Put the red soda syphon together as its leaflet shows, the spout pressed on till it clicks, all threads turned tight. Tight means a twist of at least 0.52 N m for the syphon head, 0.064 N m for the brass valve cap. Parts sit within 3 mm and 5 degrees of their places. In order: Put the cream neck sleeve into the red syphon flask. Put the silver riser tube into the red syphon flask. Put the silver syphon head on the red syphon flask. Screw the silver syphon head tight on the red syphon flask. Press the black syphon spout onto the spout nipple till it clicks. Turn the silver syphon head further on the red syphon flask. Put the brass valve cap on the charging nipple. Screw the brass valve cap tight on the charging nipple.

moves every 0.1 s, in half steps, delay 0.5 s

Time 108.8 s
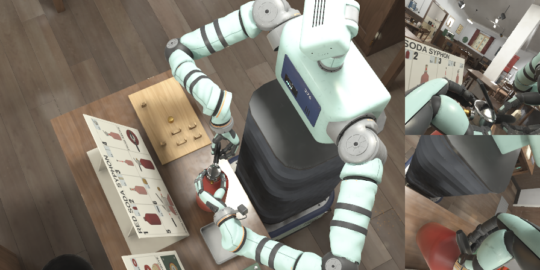C566 R516855390456580459590542487010t513526604i518548606m504549605e487840468 L513856374517518597599500483036t513485604i517437605m503436605e587816302

hold
hold
R499498497 L503498506
R499498495
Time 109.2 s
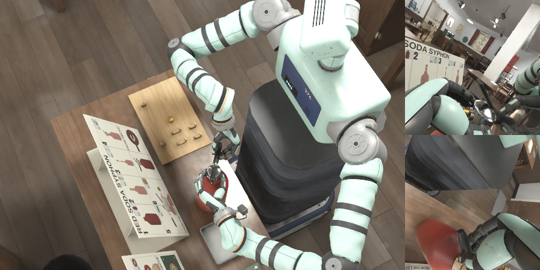C566 R516855390455578456589543484009t513527604i517549606m503549605e487841469 L513856374517518597599500483035t513484604i518438605m503436605e587816302

R497496494 L504498509
R496496491t502527488m501490496 L505498512
R497496489 L505498515
R495496488 L504498516502502501500
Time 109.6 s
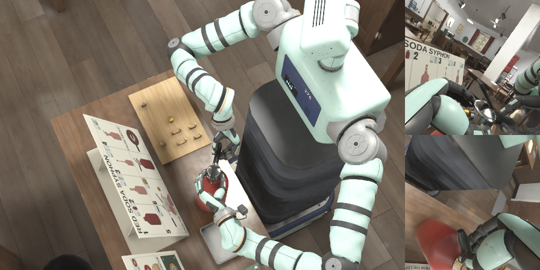C566 R516855390455578456589543484009t514527604i517549606m503549605e487841469 L513856374517518597599500483035t514484604i518438605m504436606e587816302

hold
L506498517
hold
hold
